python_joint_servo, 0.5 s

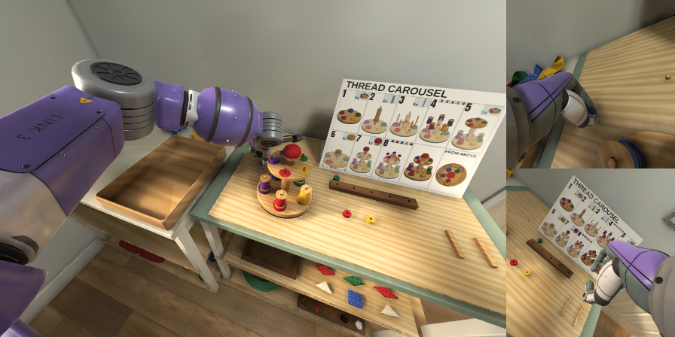R joints 102 72 -43 105 -102 83 -161, 534 -345 231, 0 0 -100, 99 17 0, 12, tips 17 28 106, 18 66 108, 6 43 74, -10 40 66. L joints 128 28 -116 85 58 -70 101, 646 154 26, 0 0 -100, -85 -52 0, 9, tips 15 -29 125, 15 -63 126, 6 -43 74, -10 -41 66. Torso joints 330. Base. Head 20 43. Camera 190 28 436, 69 24 -68, 33 -94 0
right.servo_j([1.785, 1.251, -0.757, 1.831, -1.780, 1.446, -2.816])
right.gripper.move(0.012)
right.move_thumb(0.017, 0.028, 0.106)
right.move_index(0.018, 0.066, 0.108)
right.move_middle(0.006, 0.043, 0.074)
right.move_ring(-0.010, 0.040, 0.066)
left.servo_j([2.242, 0.482, -2.026, 1.484, 1.006, -1.214, 1.771])
left.gripper.move(0.009)
left.move_thumb(0.015, -0.029, 0.125)
left.move_index(0.015, -0.063, 0.126)
left.move_middle(0.006, -0.043, 0.074)
left.move_ring(-0.010, -0.041, 0.066)
torso.move(0.330)
base.move(0.000, 0.000, 0.000)
head.move(0.341, 0.754)

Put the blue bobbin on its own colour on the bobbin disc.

right.move_thumb(0.017, 0.027, 0.106)
right.move_index(0.017, 0.066, 0.108)
left.servo_j([2.244, 0.483, -2.025, 1.485, 1.008, -1.215, 1.770])
left.gripper.move(0.000)
left.move_thumb(0.016, -0.037, 0.123)
left.move_index(0.016, -0.055, 0.123)
left.move_middle(0.006, -0.043, 0.071)
left.move_ring(-0.010, -0.041, 0.063)
